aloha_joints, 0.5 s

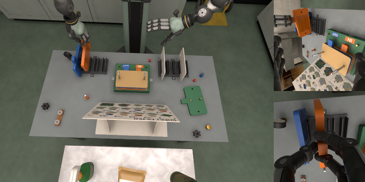R joints 103 60 -115 124 -74 -2 61, 420 -289 205, 0 1 -100, -2 100 1, 10, tips 0 -9 142, 23 -1 142, 0 18 147, -23 -4 143. L joints 94 73 -110 126 -33 23 57, 418 130 283, 1 -79 -61, 0 61 -79, 126, tips 0 76 145, 23 -74 147, 0 -74 147, -23 -74 147. Torso joints 863. Base. Camera 987 32 906, -37 1 -93, -4 100 3
[1.639, 1.279, -1.928, 2.192, -0.573, 0.404, 0.996, 1.00, 0.000, 0.076, 0.145, 0.023, -0.074, 0.147, 0.000, -0.074, 0.147, -0.023, -0.074, 0.147, 1.797, 1.045, -2.004, 2.162, -1.297, -0.033, 1.065, 0.08, 0.000, -0.009, 0.142, 0.023, -0.001, 0.142, 0.000, 0.018, 0.147, -0.023, -0.004, 0.143, 0.863, 0.000, 0.000, 0.000]

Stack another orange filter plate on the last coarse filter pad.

[1.538, 0.952, -1.912, 2.060, -0.387, 0.263, 1.123, 1.00, 0.000, 0.075, 0.145, 0.023, -0.074, 0.147, 0.000, -0.073, 0.147, -0.023, -0.073, 0.147, 1.880, 1.165, -1.955, 2.251, -1.125, 0.149, 1.088, 0.00, 0.000, 0.016, 0.127, 0.023, -0.006, 0.142, 0.000, -0.014, 0.132, -0.023, -0.009, 0.141, 0.863, 0.000, 0.000, 0.000]
